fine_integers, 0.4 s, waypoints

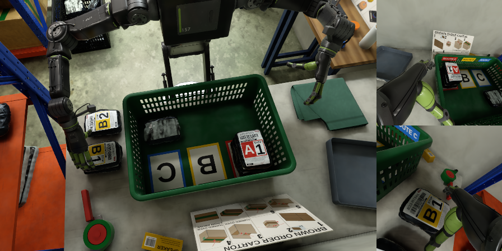R 442 -510 123, -1 10 -99, 100 2 -1, 96, tips 15 -31 111, 21 125 111, 4 125 113, -12 126 109, -30 121 88. L 412 301 327, -3 -72 -69, -98 -12 17, 96, tips 15 33 110, 21 -126 111, 4 -126 112, -12 -127 108, -29 -120 89. Base. Camera 835 -171 1087, -40 7 -91, 18 98 -1
44197,-51024,12263,-21375,-21892,-997,9600,1498,-3132,11130,2116,12452,11136,383,12547,11266,-1238,12598,10893,-2955,12131,8797,41208,30133,32655,18697,-15440,6263,9600,1520,3278,11023,2099,-12593,11070,405,-12601,11175,-1249,-12693,10785,-2907,-11985,8946,0,0,0

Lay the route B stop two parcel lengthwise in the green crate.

29007,-52223,11655,-22349,-22562,1031,9600,1442,-3128,11115,2117,12503,11094,390,12589,11203,-1234,12628,10891,-2935,12072,8867,41051,30120,32715,18702,-15444,6263,9600,1533,3299,11007,2110,-12585,11117,409,-12602,11170,-1245,-12707,10777,-2996,-12204,8633,13,1,3
